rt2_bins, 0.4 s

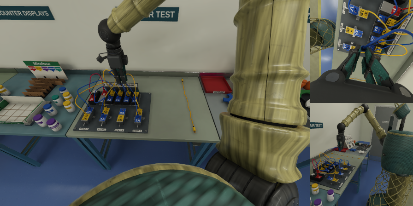R 681 -162 280, 1 -1 -100, 84 -54 2, 15. Base. Head -30 46. Camera 119 -41 670, 60 -35 -72, -50 -87 0

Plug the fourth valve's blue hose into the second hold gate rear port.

0 125 140 55 161 108 127 255 128 128 128 128 128
